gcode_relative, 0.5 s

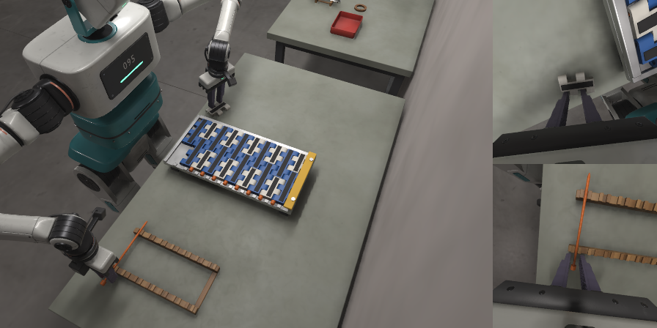R 313 -448 878, 1 0 -100, 100 3 1, 22. L 243 262 871, -17 5 -98, -32 -95 0, 29. Base. Camera 796 -577 1827, -27 53 -80, 90 45 0

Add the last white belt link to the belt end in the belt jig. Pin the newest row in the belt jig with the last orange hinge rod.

T1 G91 G1 X0.0 Y0.0 Z3.5 A0.0 B0.0 C0.0 S0.0
T2 G91 G1 X-0.4 Y0.3 Z3.9 A0.0 B0.0 C0.0 S0.5
